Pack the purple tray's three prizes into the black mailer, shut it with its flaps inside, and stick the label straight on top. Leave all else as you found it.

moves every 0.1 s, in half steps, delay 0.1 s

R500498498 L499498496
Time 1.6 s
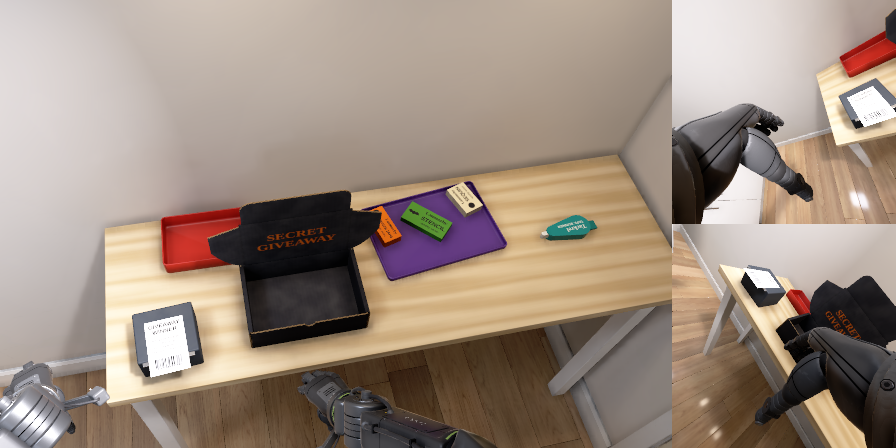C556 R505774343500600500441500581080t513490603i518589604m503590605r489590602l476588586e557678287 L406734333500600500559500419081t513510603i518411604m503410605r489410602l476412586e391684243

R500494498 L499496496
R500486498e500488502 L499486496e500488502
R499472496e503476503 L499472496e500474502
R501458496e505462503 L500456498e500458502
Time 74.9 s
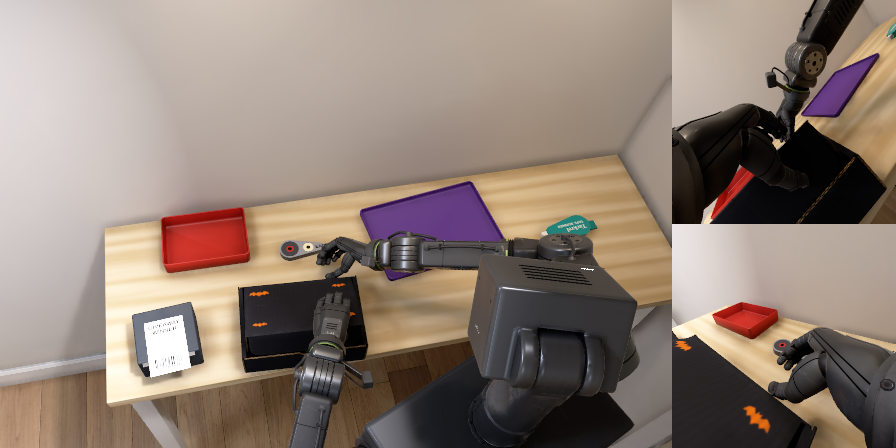C556 R507794426438572469456500590025t512521604i518559605m503559605r490559602l477561592e613740402 L514780389506589545488545412060t513499604i518427605m503427605r489426602l477425591e491768279

L502522483492500502500t498493500
Rt501496501 L502520483474500504500t498493500
L504524483462500505500
L504530484458502506500
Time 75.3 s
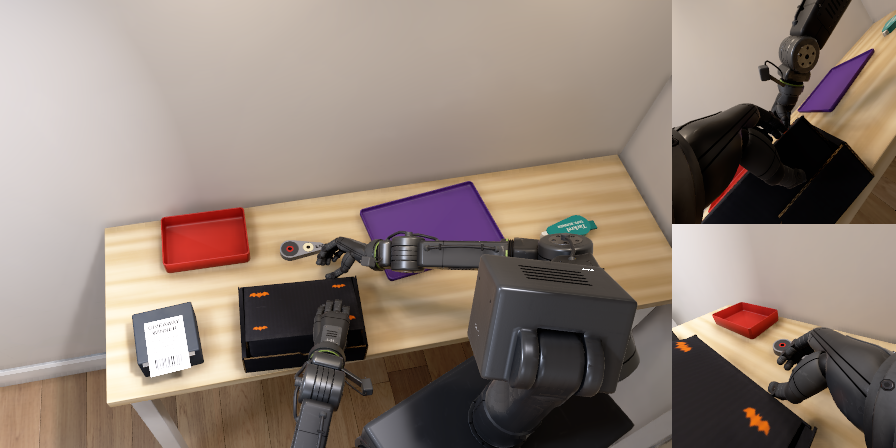C556 R507794426438572470456500590026t512520604i518559605m503559605r490559602l477561592e613740402 L514784386505591540488540409056t512493604i518425605m503425605r489426602l477425591e491768276

L503538487464502505500t499499500
L502536491474500504500t501503500
L502528493t501504500i500501500
L501514496494500501500m500502500
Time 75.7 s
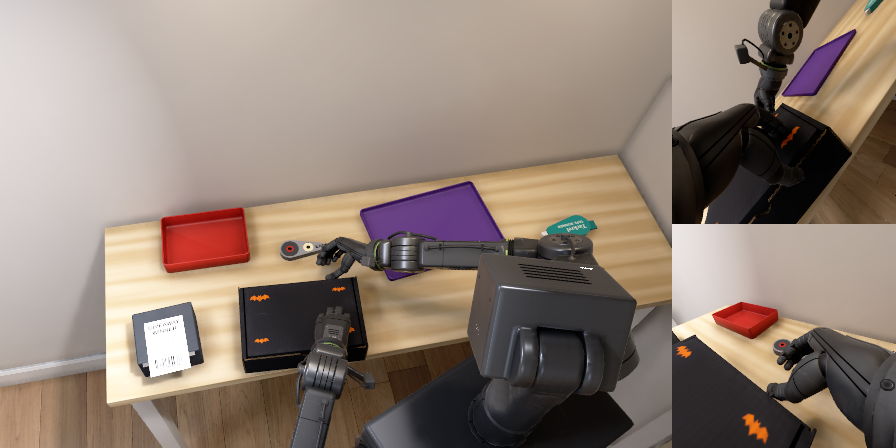C556 R507795426438572469456500590028t513519605i518559605m503559605r490559602l477561592e613740402 L514790384503598522487522403055t512493605i518426605m503425605r489426602l477425591e491768281

Rt500499500 Lm501503500
hold
Rt500500499 Lm501503500
hold
R513478503t500506500i500495500m500495500r500495500l500495500 L492498492504502499500m500504500
R535444516t500504500 L480494484514502497500
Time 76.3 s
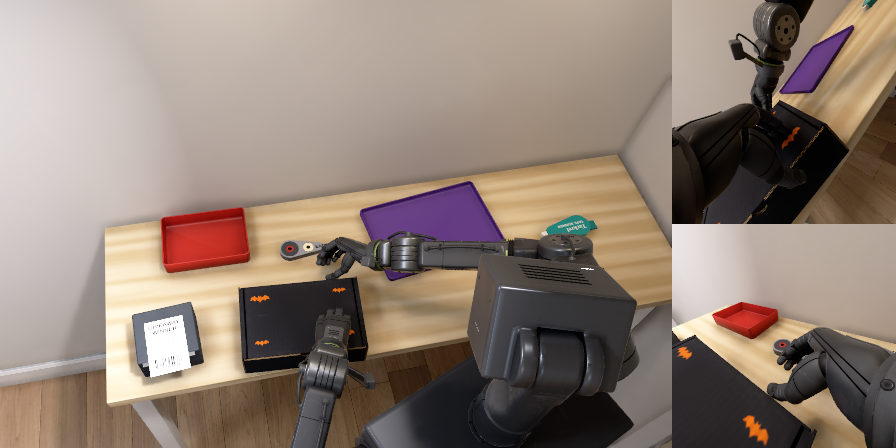C556 R507794426438572469456500590027t513519604i518559605m503559605r490559602l477561592e613740401 L514791384503598521486521403056t512495604i518427605m503425605r489426602l477425591e491768281

R551416522504498499500t500504500i500495500m500495500r500495500l500495500 L462492479524504496500
R554412520507494496500t500504500i500494500m500495500r500495500l500495500 L450494480530502495500m500501500
R543428506512486491500i500495500m500495500r500495500l500495500 L444498489530502495500m500498500
R527454493519478485500t500504500i500494500m500495500r500495500l500495500 L451502502524500496500
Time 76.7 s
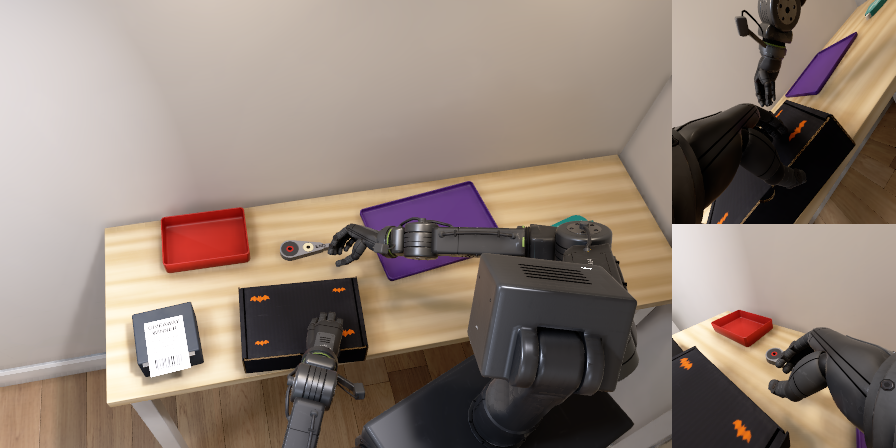C556 R513784430438573470456499590016t513524604i518552606m504553605r490553602l477555592e621732404 L509790382505595531485531406055t512495604i518427605m503429605r489426602l477425591e487766275

R515472484524472482500t500504500i500494500m500495500r500495500l500495500 L463502517516500498500
R509482479528468479500t500504500i500494500m500495500r500495500l500495500 L479500532
R509484477530468478500t499504500i500495500m500495500r500495500l500494500 L489500540504500499500
R508484475530468478500t499505500m500495500r500496500 L494498543
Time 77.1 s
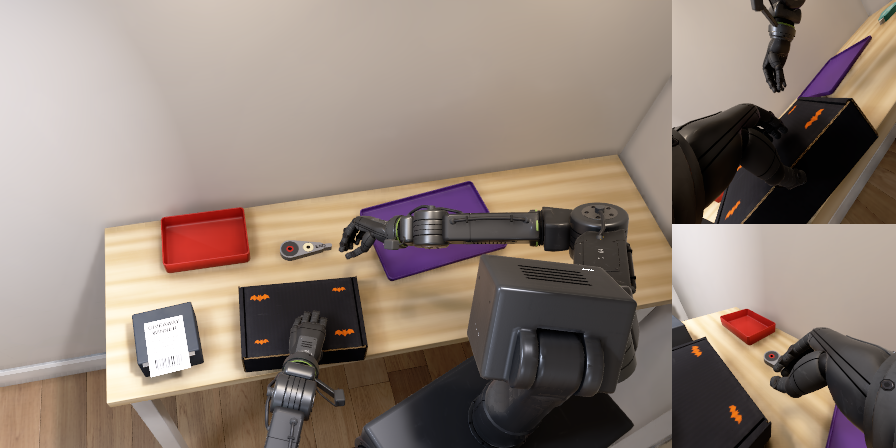C556 R517778428449582473444493582005t513529604i518545606m504547606r490546602l477548592e624724408 L502790384506591541486541410056t513495604i518427605m503427605r489426602l477425591e481764273

R508486473530468478500t500505500 L494500543
R508486473530468478500t500505500 L494498543
R506488476524474482500t500503499i500498499m500499499 L495498536t500499500
R504492484516484490500t501508497i500496498m500498498 L497498521
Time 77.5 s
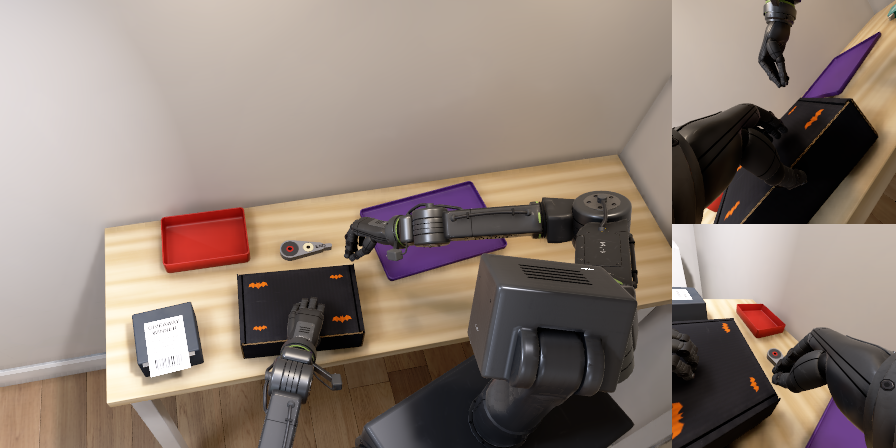C556 R519776425465591480428487569000t512533605i518542605m504542606r490543602l477544592e624719410 L501791392507591541486542410057t513496604i518427605m503427605r489426602l477425591e481765280

Rt501504498i500498499m500499499
Rt501505499i500499500
Rt501505499 Lt500499500
hold
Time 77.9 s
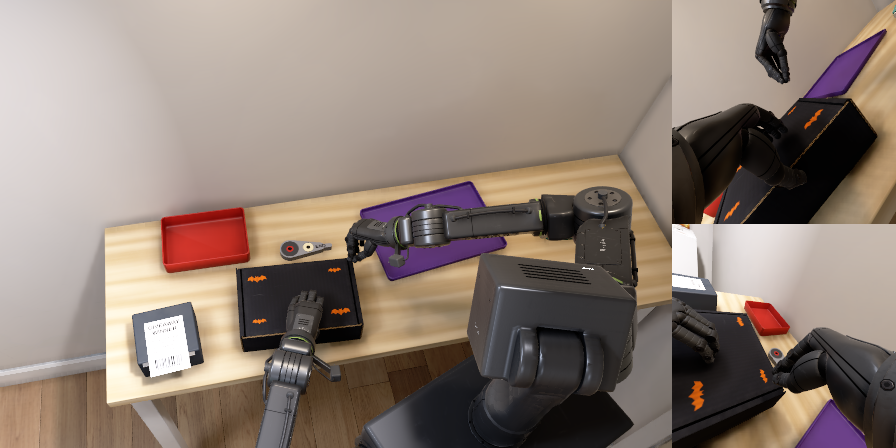C556 R520775423470594484423486563000t512533604i518540605m503541605r490543602l477544592e623718410 L501790395507591541486542410056t513495604i518427605m503427605r489426602l477425591e481765283

R499498496501498498500e495490505 L499494494i500503500m500503500r500503500l500505501
R501496489508490492500 L485468479i500508500m500508500r500509500l500511501
R505490480519482485500 L467440459502498500500i500512500m500512500r500512500l500513500
R507488471526474481500 L445428444508494500500i500511500m500511500r500511500l500505500
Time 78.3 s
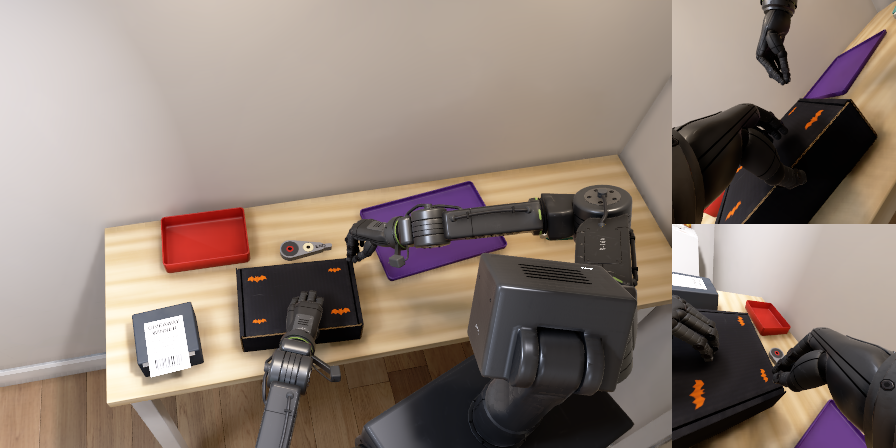C556 R520775423471595485422486561000t512534605i518542605m503541605r490543602l477544592e623717411 L501789394507591541486542410053t513495604i518430605m503430605r489430602l477430592e480765282

R508486467530472478500 L428434435515488501500t500492500i500501500m500499500r500504500l500501500
R508488465530470478500 L413446433521484501500t500497500i500502500m500501500r500501500l500502500
R507488469528472479500 L403456433525482502500t500494500i500503500m500503500r500502500
R505492478519480485500 L399464434527480502500t500495500i500504500
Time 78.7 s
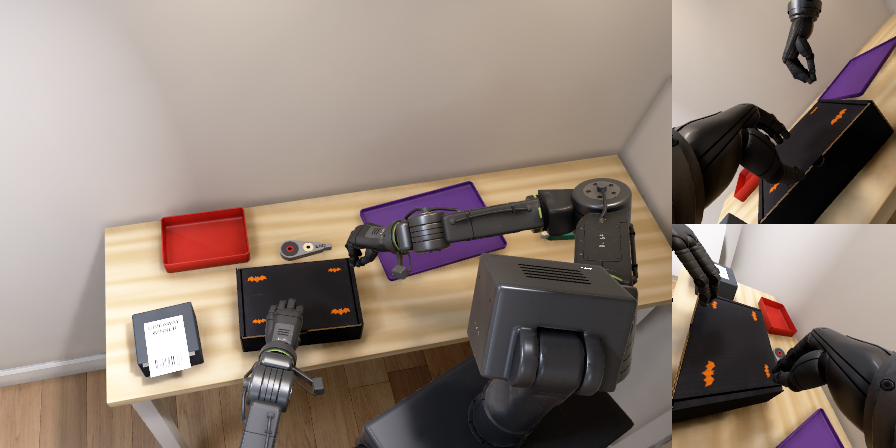C556 R522774419484599497412487547000t512534605i518542605m503541605r490543602l477544592e622714412 L490778385504588547490548413041t513490604i518438605m503436605r489439602l477437592e474760271

R503494489 L397468435528478503500t500494500
L397472433528478503500t500494500
R501498498502500500500 L395476433528478503500t500495500
L395482433528478503500i500502500m500501500
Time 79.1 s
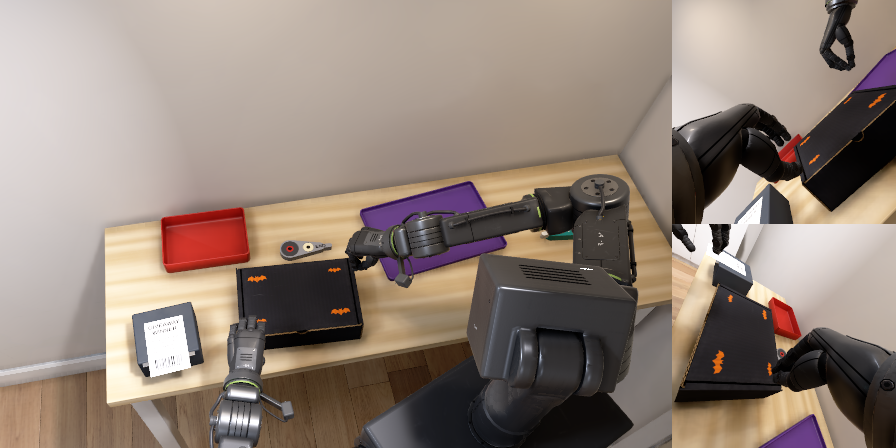C556 R522773416490599504408490538000t512534605i518542605m503541605r490543602l477544592e621713413 L473772374497580560500560420031t513484605i518442605m503441605r489441602l477439592e471754255

L393488434528476503500t501490498i500506499m500503499
L392494432530476503500t500498500i500501500m500501500
L392496432530476503500i500497500m500499500
L392500432530476503500
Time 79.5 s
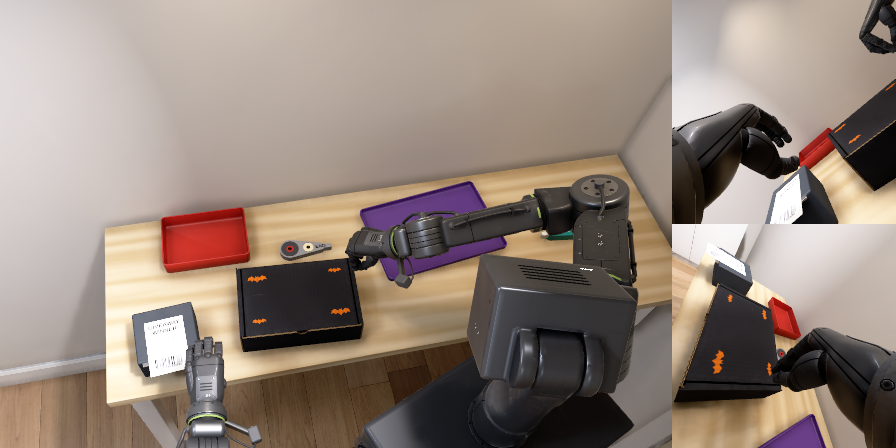C556 R522773416490599504408489538000t512534605i518542605m503541605r490543602l477544592e621713413 L455769364488569571508572431020t513477604i518445605m504443605r489441602l477439592e473747244

L397500435527476502500i500498500
L426500452519482502500
L460500473511490501500
hold
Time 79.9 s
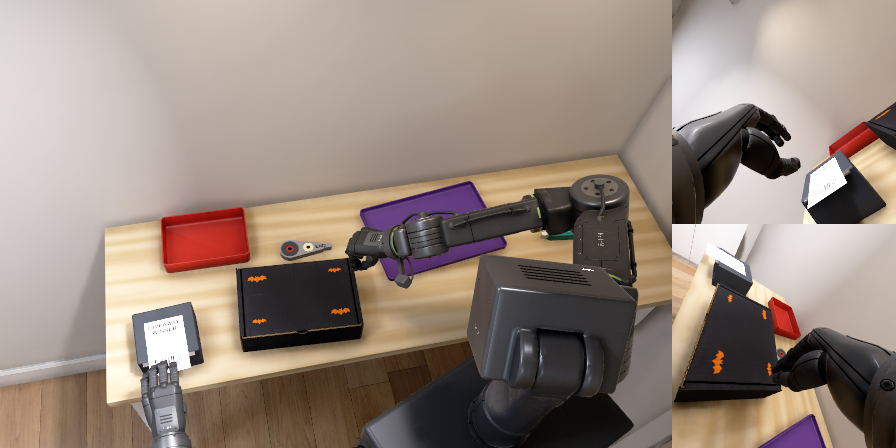C556 R522773416490599504408489538000t512534605i518542605m503541605r490543602l477544592e621713413 L438769354478558579515582444026t513480604i518441605m503441605r489441602l477439592e475745239

L497500497
hold
hold
hold
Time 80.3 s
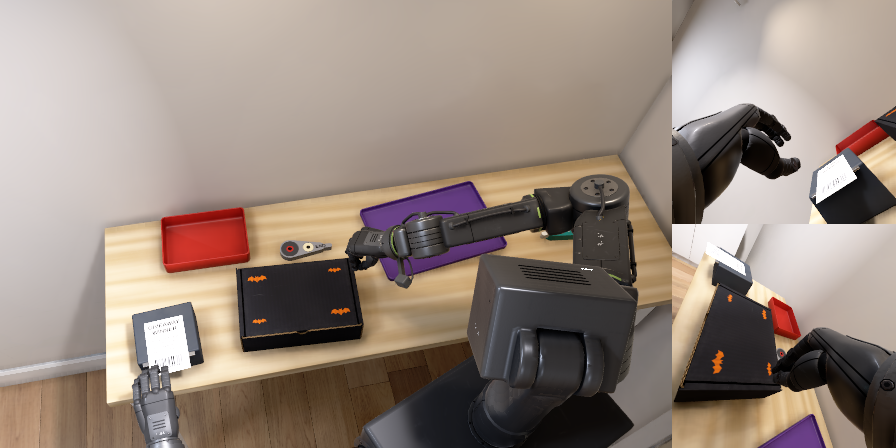C556 R522773416490599504408489538000t512534605i518542605m503541605r490543602l477544592e621713413 L436769353477556579515583446026t513480604i518441605m503441605r489441602l477439592e475745239

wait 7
L500532508
L498564517
L496592524
L494594526
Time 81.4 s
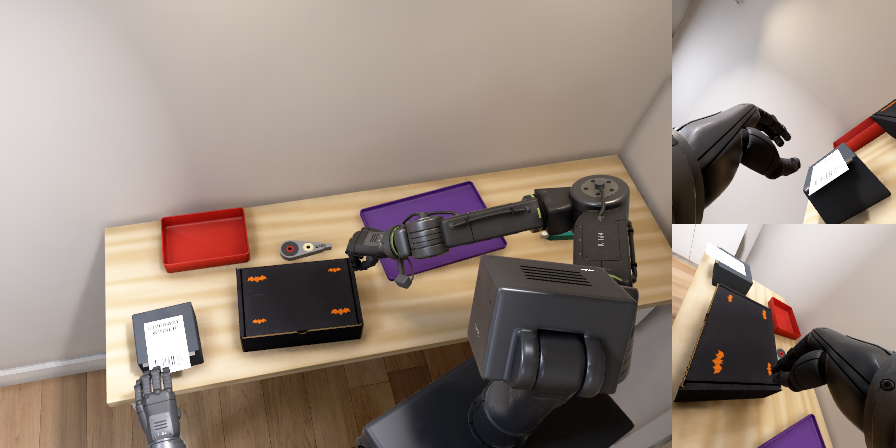C556 R522773416490599504408489538000t512534605i518542605m503541605r490543602l477544592e621713413 L436775355477556580515583446026t513480604i518441605m503441605r489441602l477439592e475747241

L495582528
L493562531
L492540533
L490522535
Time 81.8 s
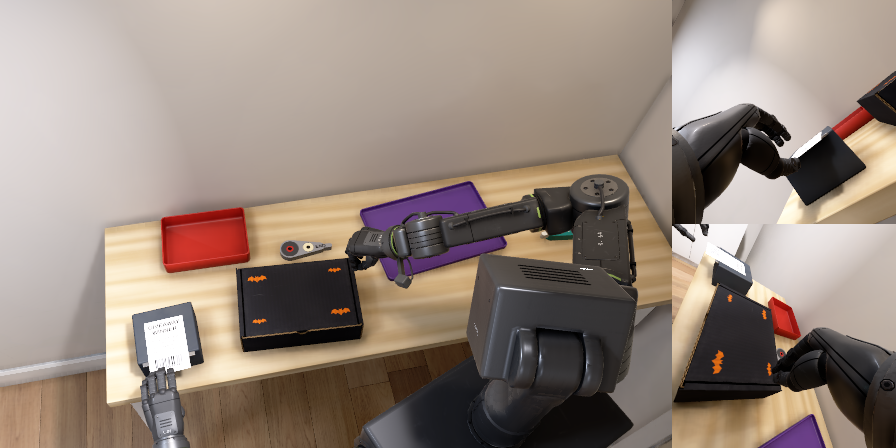C556 R522773416490599504408489538000t512534605i518542605m503541605r490543602l477544592e621713413 L435788360477556580515583446026t513480604i518441605m503441605r489441602l477439592e475752250

L490514535
L490510535
L494506524
L497502513500498500500
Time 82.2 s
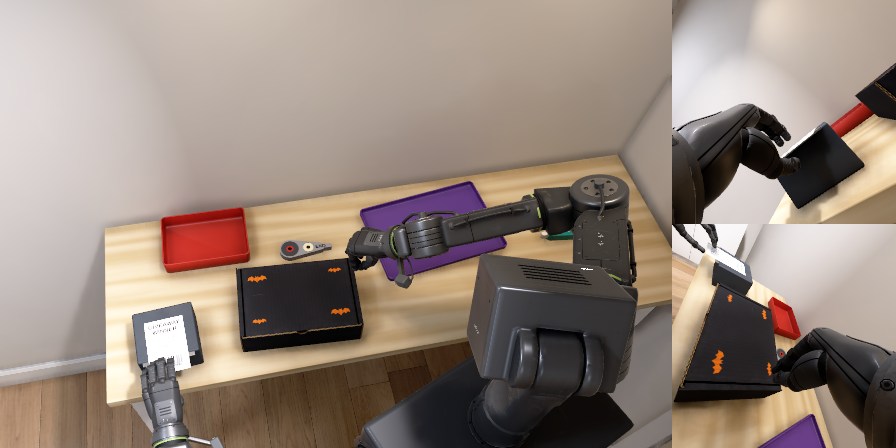C556 R522773416490599504408489538000t512534605i518542605m503541605r490543602l477544592e621713413 L433791366477556580515583446026t513480604i518441605m503441605r489441602l477439592e473755256

hold
hold
hold
hold
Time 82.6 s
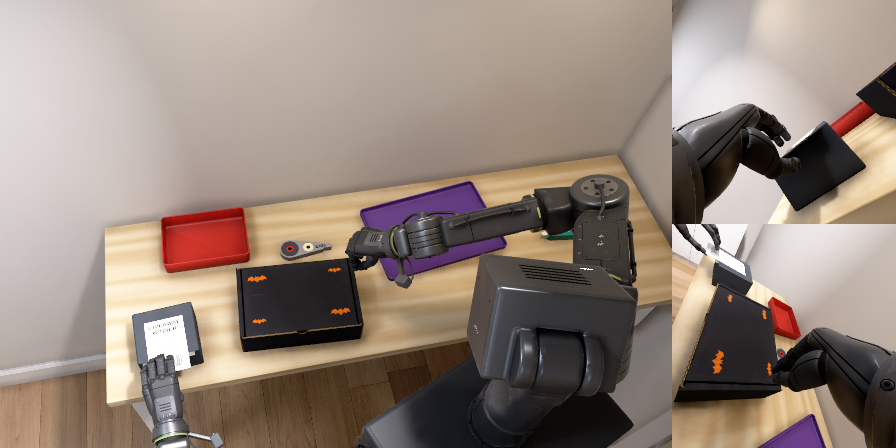C556 R522773416490599504408490538000t512534605i518542605m503541605r490543602l477544592e621713413 L433791367476556579516583446026t513480604i518441605m503441605r489441602l477439592e473756258

hold
hold
L501498498
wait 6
Lt500499500l500501500
Lt500495500i500505500m500505500r500504500l500505500
hold
Lt500495500i500505500m500505500r500505500l500505500
Lt500496500i500505500m500505500r500505500l500505500
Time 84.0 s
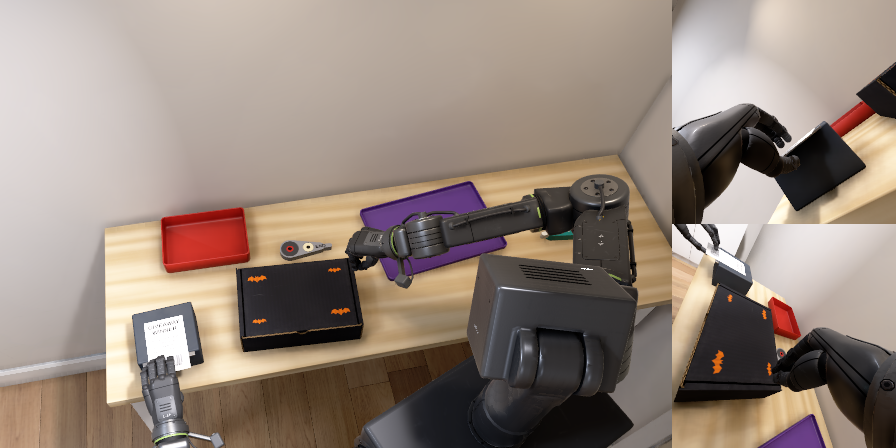C556 R522773416490599504408489538000t512534605i518542605m503541605r490543602l477544592e621713413 L433791367476556579516583446019t513476605i518445605m503445605r489444602l477443592e473756258

Lt500496500i500505500m500505500r500504500l500505500
Lt500496500i500505500m500505500r500505500l500505500
Lt499496500i500505500m500505500r500505500l500505500
Lt499496500i500505500m500505500r500505500l500505500
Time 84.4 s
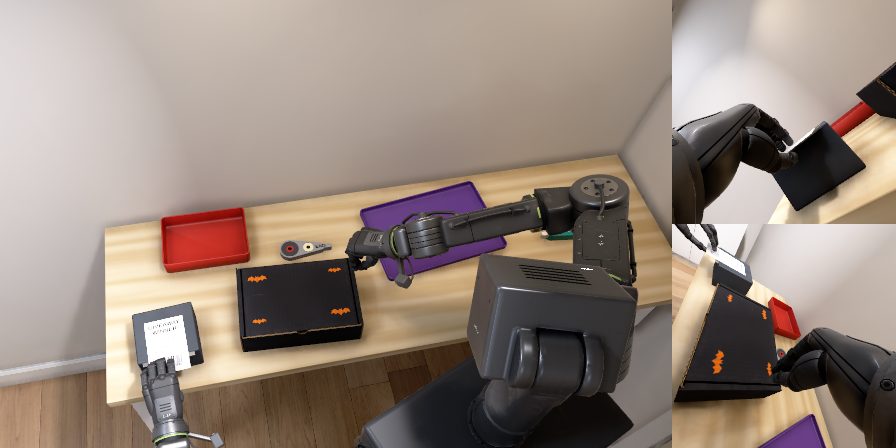C556 R522773416490599504408489538000t512534605i518542605m503541605r490543602l477544592e621713413 L433791367476556579516583446008t513471605i518451605m504451605r489449602l477449592e473756258

Lt500495500i500506500m500505500r500505500l500505500
Lt500497500i500503500m500501500r500505500l500505500
Lt501490496i500505497m500502498r500506500l500505500
Lt502482492i499509495m500504497
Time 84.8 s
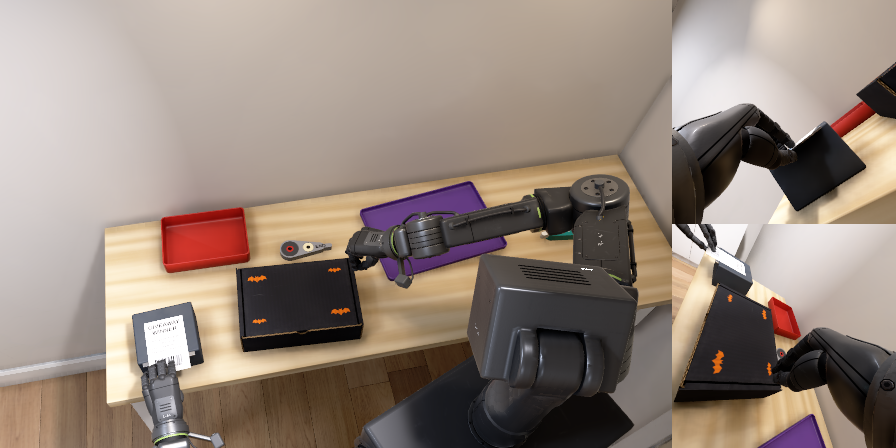C556 R522773416490599504408489538000t512534605i518542605m503541605r490543602l477544592e621713413 L433791367476556579516583446003t512469605i518455606m503454606r489456602l477455592e473756258

Lt503478490i499512494m500506497r501503499
Li499511495r501505498
L502486493m501506497r501506497
L506462482r501506497
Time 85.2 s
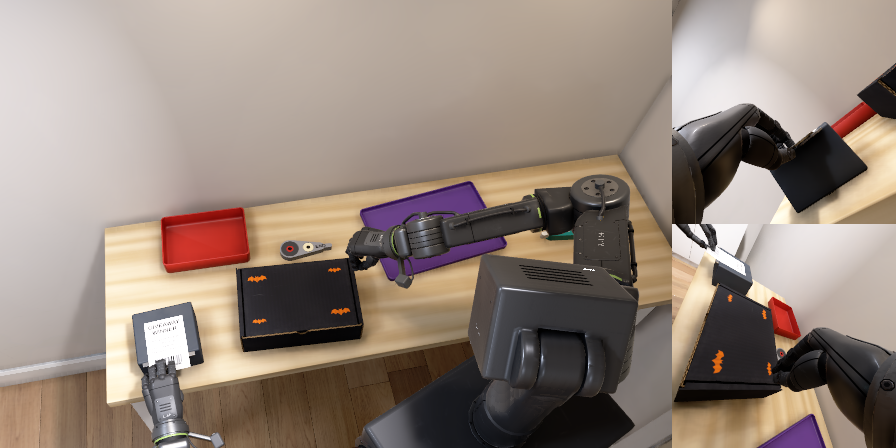C556 R523773416490599504408489538000t512534605i518542605m503541605r490543602l477544592e621713413 L433791367476555580515583447000t513466604i518456605m503455605r489457603l477458592e473756258

L510436473t502482492
L514420466i498512495m500506498l500501500
L523408478500502500500
L535404500502504500500m500506497r500499501
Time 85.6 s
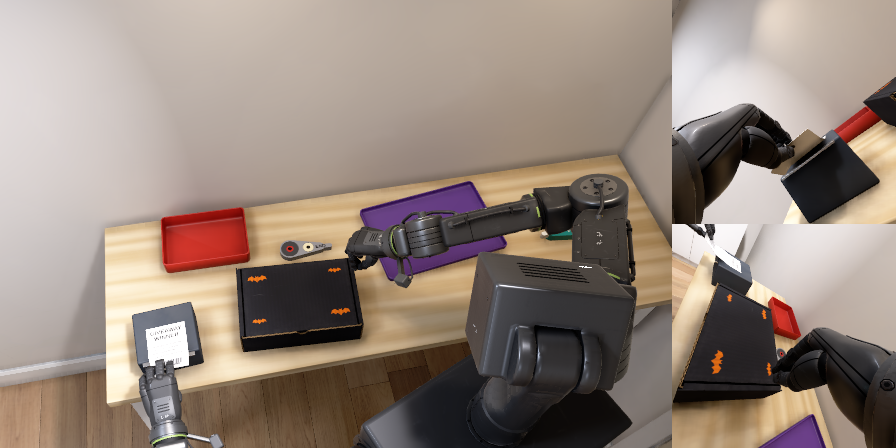C556 R522773416490599504408489538000t512534605i518542605m503541605r490543602l477544592e621713413 L434783364476556579516583446000t513463603i517456605m504455605r490462600l477458592e474753252

L552408526502506500500
L569420547502508500500
L586442563502510501500i501513494r500501500
L601466574502512501500
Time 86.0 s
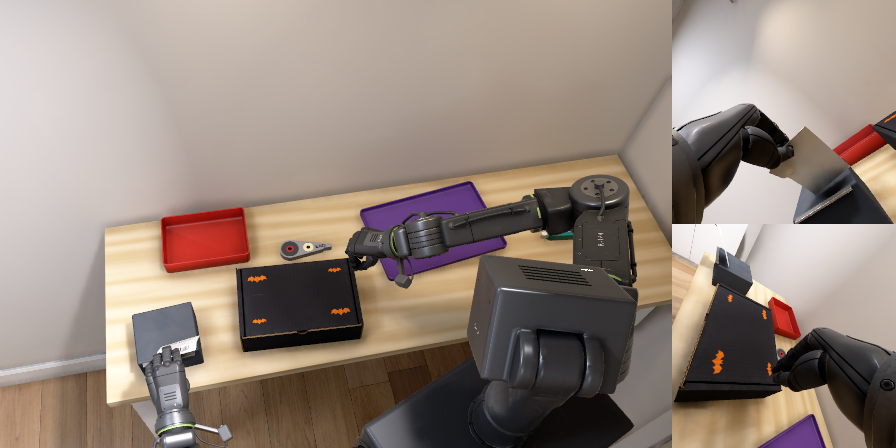C556 R522773416490599504408490538000t512534605i518542605m503541605r490543602l477544592e621713413 L441768366478556580515583446000t512463603i515456605m504456605r490461601l477459592e476752249

L608486580502512501500
L611496584504512499500
L611498584504512499500
L614498585502512500500
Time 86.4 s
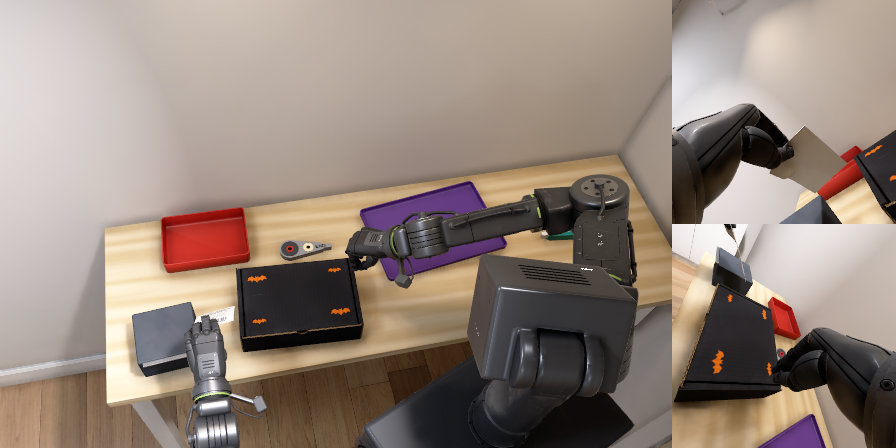C556 R522773416490599504408490538000t512534605i518542605m503541605r490543602l477544592e621713413 L458764379483555582511583446000t512463603i514456605m504456604r490462601l477459592e483760258

L614500585502514501500
L614500585502514500500
L614500585502514500500t502485493i503514494
L613500583502514500500
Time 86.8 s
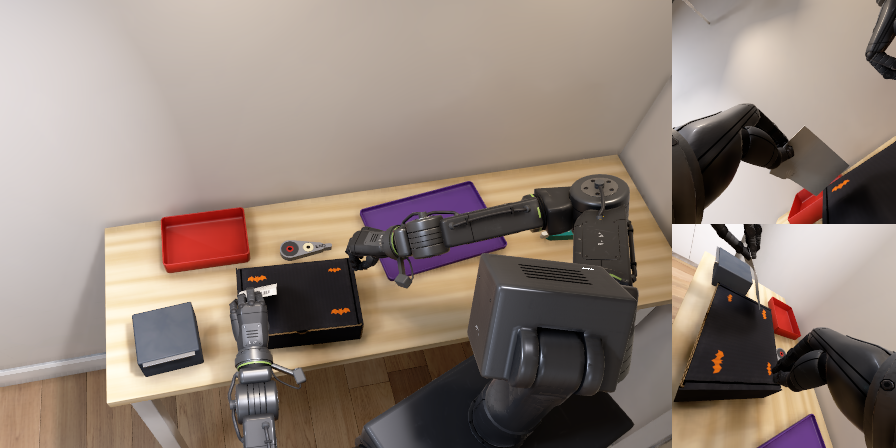C556 R522773416490599504408489538000t512534605i518542605m503541605r490543602l477544592e621713413 L476764394488554583507584447000t512463603i514456605m504456604r490462601l477459592e492767271

L593500568
L557498539
hold
L504500501500502500500
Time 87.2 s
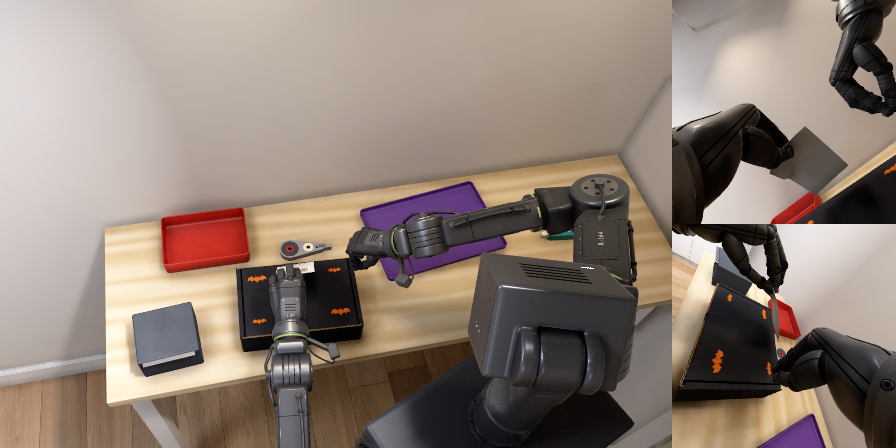C556 R523773417490599504408489538000t512534605i518542605m503541605r490543602l477544592e621713413 L492764406493553584504585447000t512464603i514456605m504456604r490462601l477459592e500769283

L500500498
hold
hold
hold
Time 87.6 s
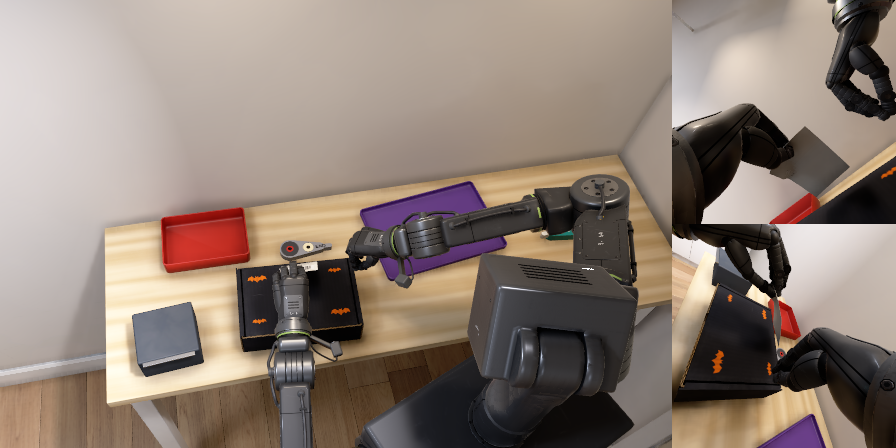C556 R522773416490599504408489538000t512534605i518542605m503541605r490543602l477544592e621713413 L493764407494553584504585447000t512464603i514456605m504456604r490462601l477459592e500769283

hold
Lt501485493i502515493m500505498
hold
Li501514494
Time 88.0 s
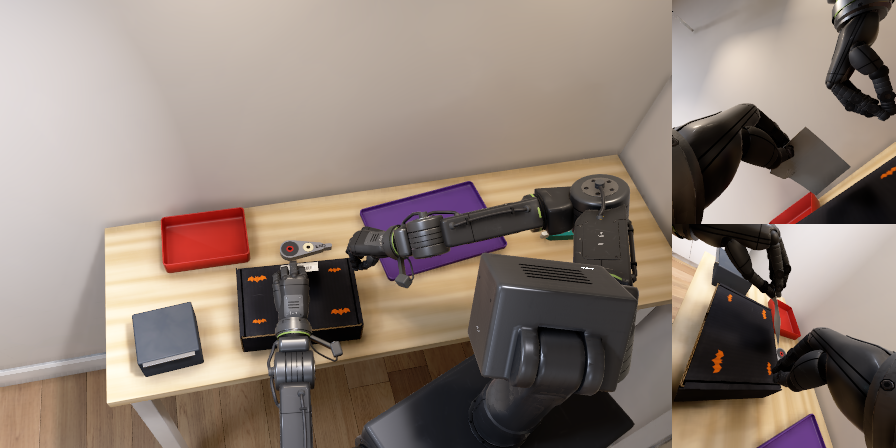C556 R523773417490599504408489538000t512534605i518542605m503541605r490543602l477544592e621713413 L493764407494553584504585447000t512464603i517456605m503456605r490462601l477459592e500769283

Li498510496
hold
Li500512494
hold
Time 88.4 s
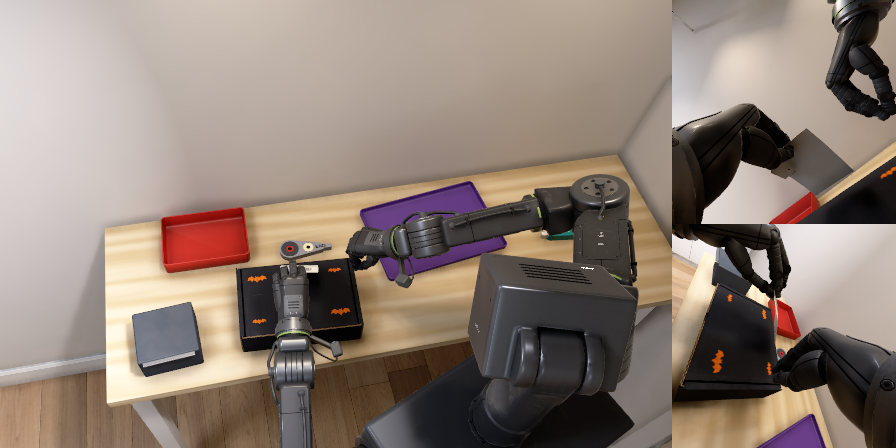C556 R523773417490599504408489538000t512534605i518542605m503541605r490543602l477544592e621713413 L493764407494553584504585447000t512464603i516456605m503456605r490462601l477459592e500769283

Li501514494m501507497
hold
Li502515493
hold
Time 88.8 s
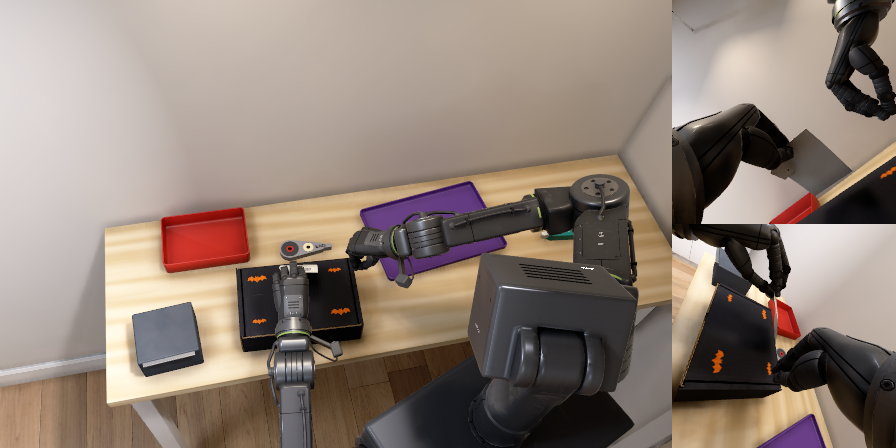C556 R523773417490599504408489538000t512534605i518542605m503541605r490543602l477544592e621713413 L493764407494553584504585447000t511464603i514457605m504456605r490462601l477459592e500769283

hold
Lt501483493i500511495m500507496
hold
Li499509496
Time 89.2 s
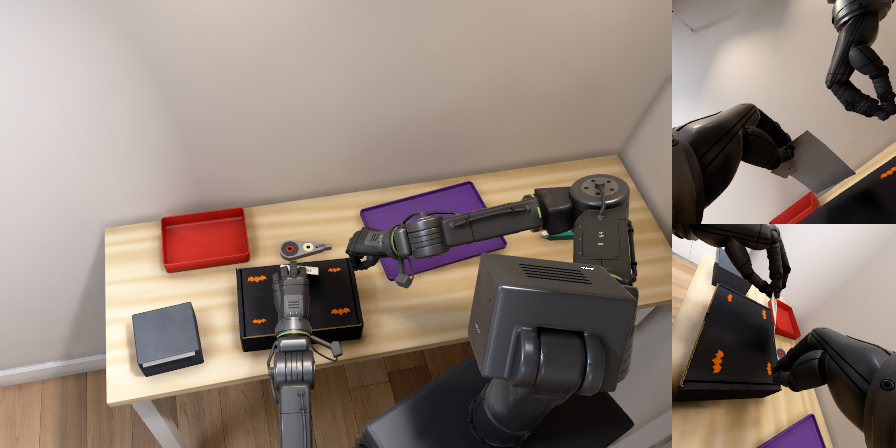C556 R523773417490599504408489538000t512534605i518542605m503541605r490543602l477544592e621713413 L493764407494553584504585447000t512465603i518458605m503456605r490462601l477459592e500769283

hold
hold
hold
hold
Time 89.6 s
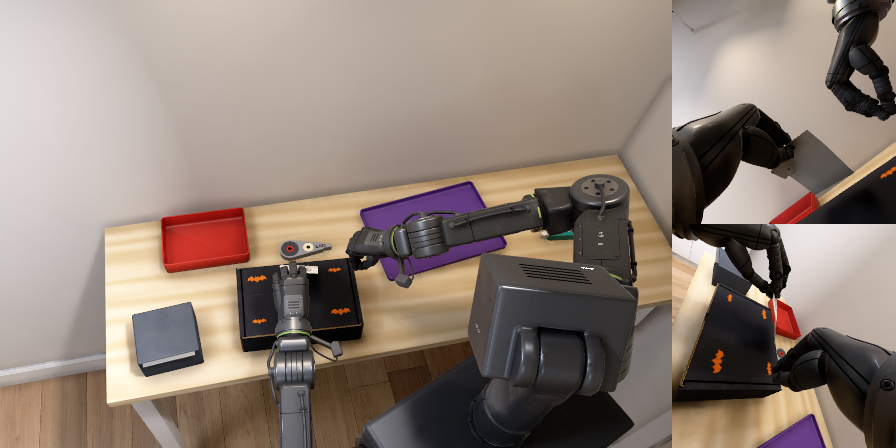C556 R523773417490599504408489538000t512534605i518542605m503541605r490543602l477544592e621713413 L493764407494553584504585447000t511464603i518457605m503456605r490462601l477459592e500769283

hold
Lt503484493i499511495
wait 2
Li498510496
hold
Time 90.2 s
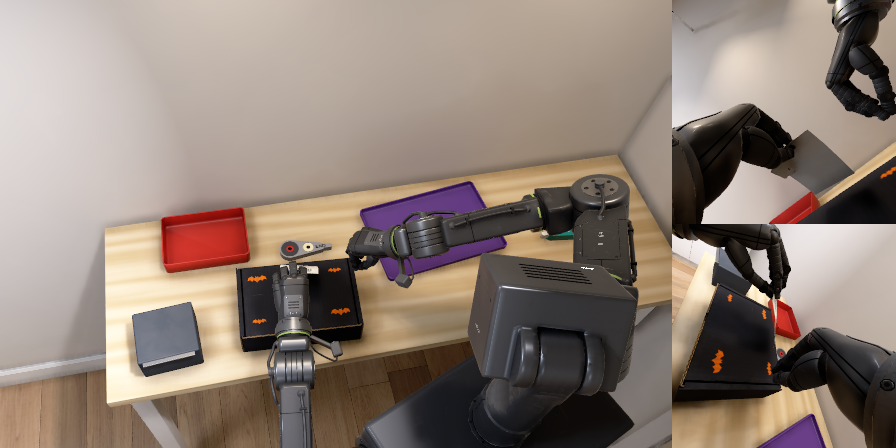C556 R523773417490599504408489538000t512534605i518542605m503541605r490543602l477544592e621713413 L493764407494553584504585447000t512464604i519457605m503456605r490462601l477459592e500769283

hold
Li499511495
hold
L500508498
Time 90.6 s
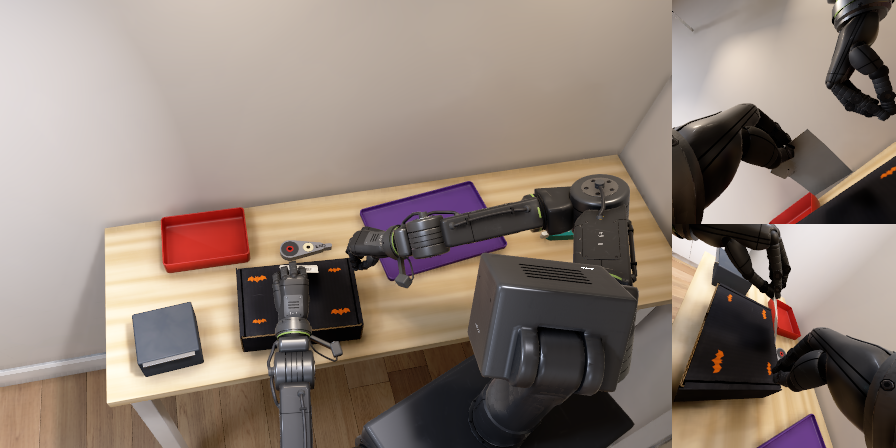C556 R523773417490599504408489538000t512534605i518542605m503541605r490543602l477544592e621713413 L493764407494553584504585447000t512464604i518457605m503456605r490462601l477459592e500769283

L500530500500498500500
L501550498
L501556489
R485504498 L503552481500498500500
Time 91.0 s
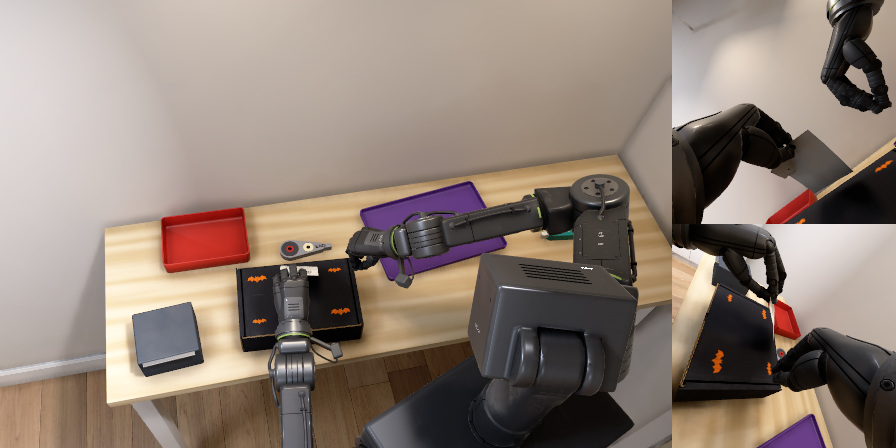C556 R523773417490599504408489538000t512534605i518542605m503541605r490543602l477544592e621713413 L493768407493553584504585447000t512465604i519457605m503456605r490462601l477459592e500769283

R450514498500498500500 L503544472
R414526501 L504540466
R389532503 L504538466
R387534501e385530510 L503536468
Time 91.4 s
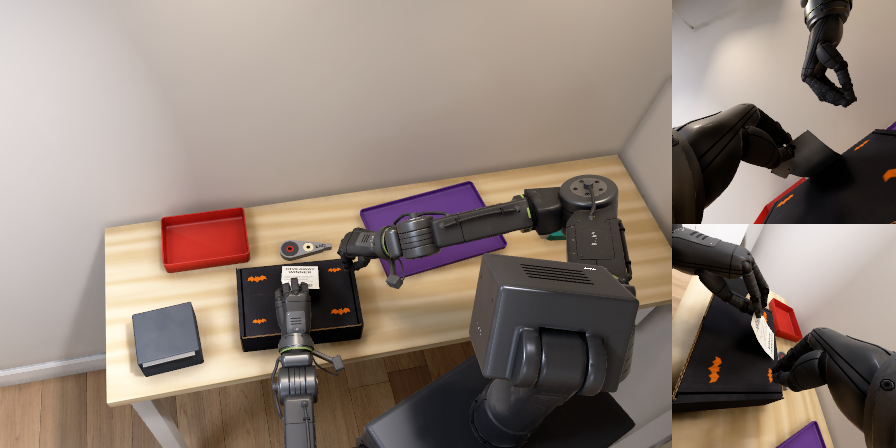C556 R516775417490599504408490537000t512534605i518542605m503541605r490542602l477544592e615715414 L494776403492553584505585447000t512465604i519457605m503456605r490462601l477459592e502769280

R398534496 L503536470
R413534491 L504528474
R431536486502498501500 L504518483
R449532484 L502508491t503484493m501508495
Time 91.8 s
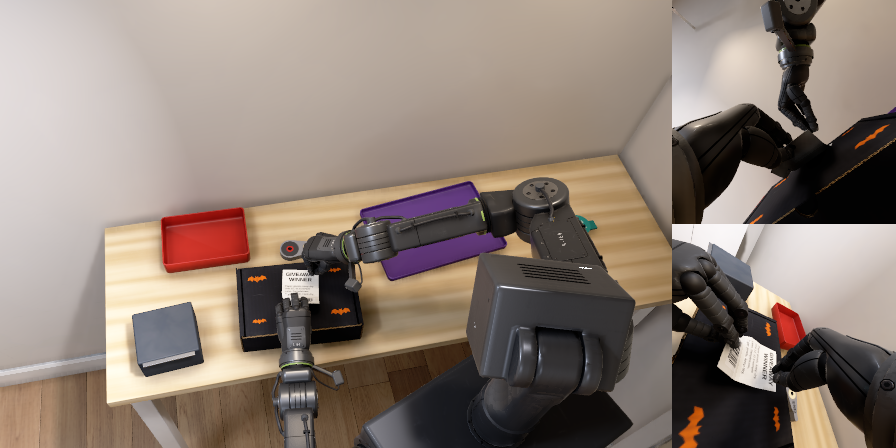C556 R499781417491600504408490537000t512534605i518542605m503541605r490542602l477544592e597720415 L494782399492554584505584447000t512465604i519457605m503456605r490462601l477459592e502769276

hold
R488508493
hold
hold
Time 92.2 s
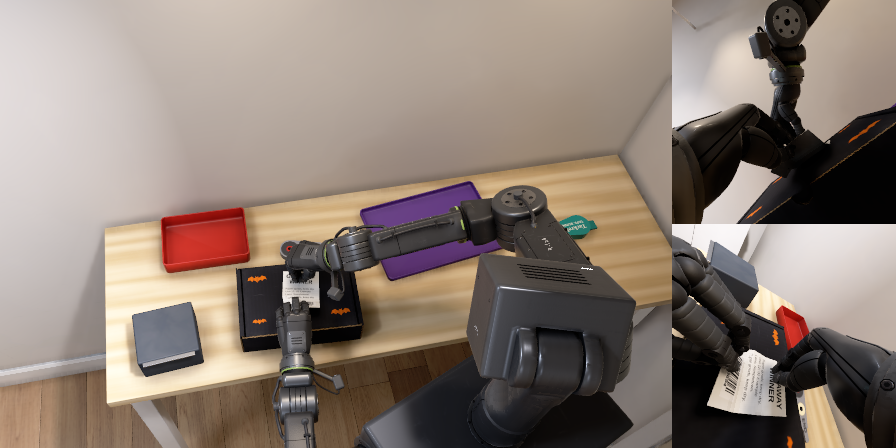C556 R492785415490599504407490536000t512534605i518542605m503541605r490542602l477544592e591724414 L494783398492553584505585447000t512464604i519457605m504456605r490462601l477459592e502769275

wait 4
Lt504485493i497511494r500501500
hold
hold
Lt504485494i501513494
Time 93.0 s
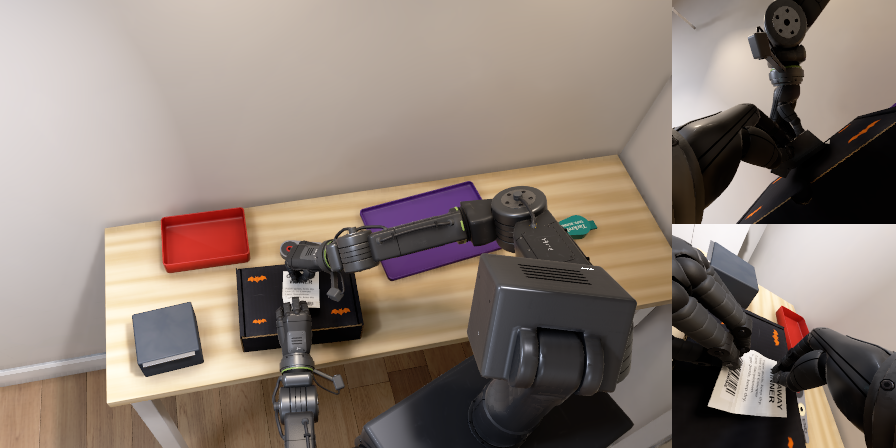C556 R492785415490599504407489536000t512534605i518542605m503541605r490542602l477544592e590724414 L494783398493554584505584447000t512464603i515457605m504456605r490463601l477459592e502769275

hold
hold
hold
Li499512495r500501500
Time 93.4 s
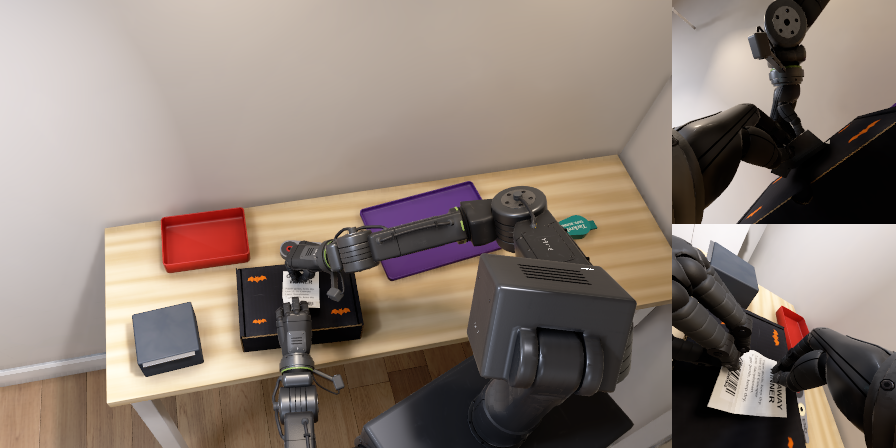C556 R492785415490599504407489536000t512534605i518542605m503541605r490542602l477544592e590724414 L494783398492554584505584447000t513465604i518457605m504456605r490463601l477459592e502769275

hold
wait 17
L502500500500494500500
L501500498500490500500
L501500498500484500500
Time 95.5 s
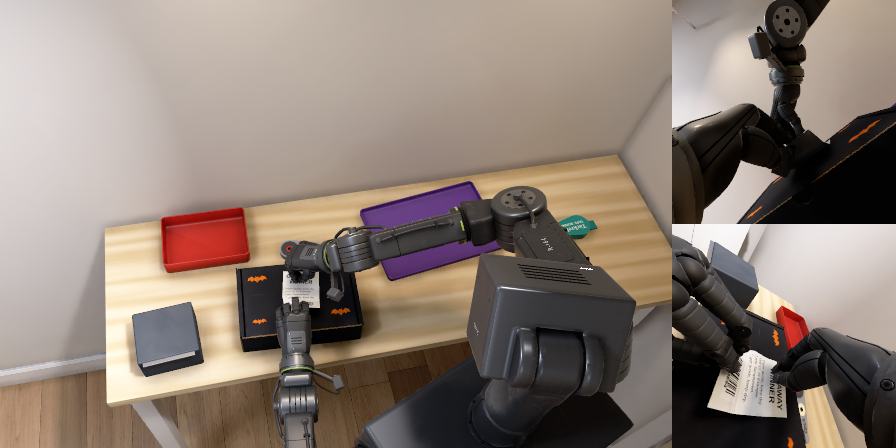C556 R492785415490599504407489536000t512534605i518542605m503541605r490542602l477544592e591724414 L494783398492553584505584447000t513465604i520457605m504456605r490463601l477459592e503769275

L501500498500484500500
Li497512494m500509495
hold
hold
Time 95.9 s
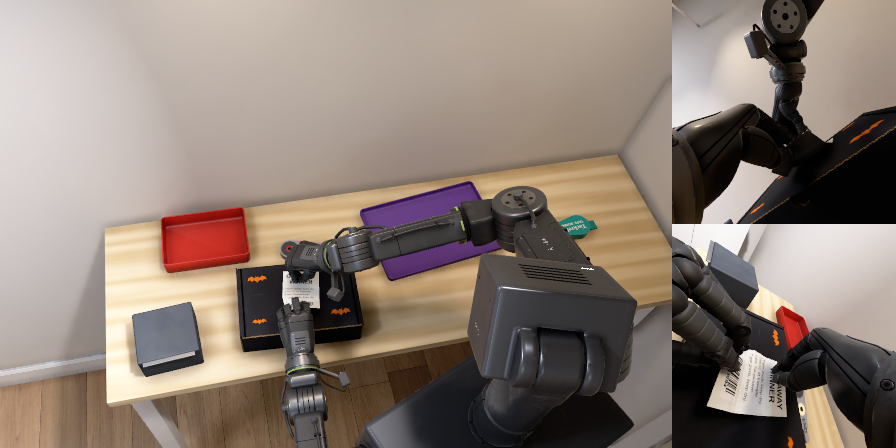C556 R492785415490599504407489536000t512534605i518542605m503541605r490542602l477544592e591724414 L494783398485554583509584447000t513465604i520458605m503456605r490463602l477459592e511769276

L500500498500498500500
hold
hold
hold
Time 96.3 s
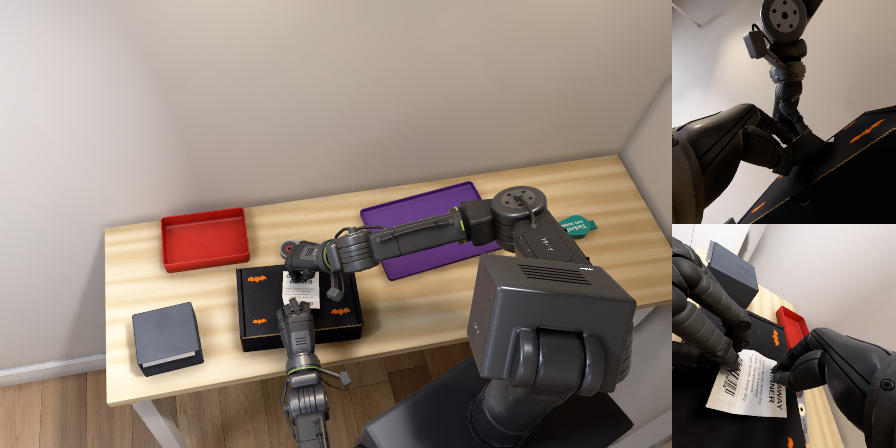C556 R492785415490599504407489536000t512534605i518542605m503541605r490542602l477544592e590724414 L494783397484554583510584447000t514465604i520458605m501456605r490463602l477459592e512769276

Lt501484494m503509495r501502499
hold
hold
hold
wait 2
